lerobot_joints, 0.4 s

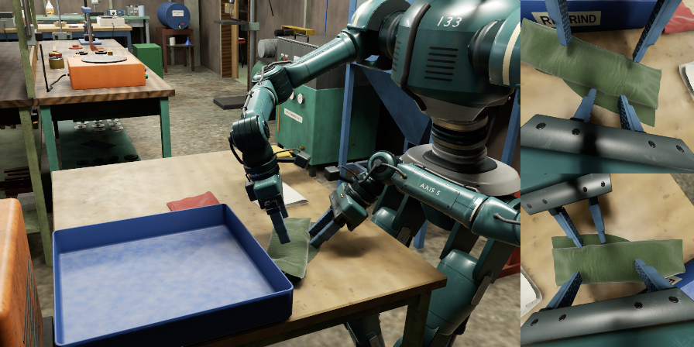R joints 66 11 -82 69 87 -87 -96, 446 3 56, -31 15 -94, 46 89 -1, 96. L joints 22 29 -70 119 2 -71 49, 371 15 17, 56 -30 -77, -47 -88 0, 40. Torso joints 434. Base. Camera 891 757 518, -43 -83 -37, -89 45 2
{"right_j1.pos": 66.1, "right_j2.pos": 10.9, "right_j3.pos": -81.7, "right_j4.pos": 68.7, "right_j5.pos": 86.6, "right_j6.pos": -87.5, "right_j7.pos": -96.5, "right_grip.pos": 87, "left_j1.pos": 22.3, "left_j2.pos": 28.9, "left_j3.pos": -69.8, "left_j4.pos": 118.9, "left_j5.pos": 2.1, "left_j6.pos": -70.9, "left_j7.pos": 49.0, "left_grip.pos": 36, "t1.pos": 434.2, "forward.pos": 0.0, "left.pos": 0.0, "turn_left.pos": 0.0}

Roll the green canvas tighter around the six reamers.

{"right_j1.pos": 66.1, "right_j2.pos": 10.9, "right_j3.pos": -81.6, "right_j4.pos": 68.7, "right_j5.pos": 86.6, "right_j6.pos": -87.5, "right_j7.pos": -96.5, "right_grip.pos": 87, "left_j1.pos": 18.8, "left_j2.pos": 31.8, "left_j3.pos": -70.7, "left_j4.pos": 121.5, "left_j5.pos": -2.8, "left_j6.pos": -68.6, "left_j7.pos": 51.0, "left_grip.pos": 36, "t1.pos": 433.9, "forward.pos": 0.0, "left.pos": 0.0, "turn_left.pos": 0.0}
